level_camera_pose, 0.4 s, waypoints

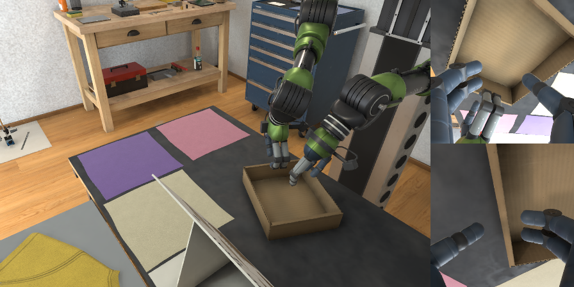R 174 557 700, 1 100 -8, 15 -8 -99, 40, tips 0 -29 129, 12 28 130, -12 29 131. L 223 501 578, -16 97 20, -77 0 -63, 50, tips 0 34 145, 12 -33 147, -12 -33 147. Base. Camera 617, 1 58 82, 100 -1 0
R544639425501600492515492401040t500500500i500500500m500500500 L556625394484597520423500437050t500500500i500500500m500500500 B500500500

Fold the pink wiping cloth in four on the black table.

R544635425501599490514490401044t500498500i500502500m500502500 L556625394484597520423500437049m500501500
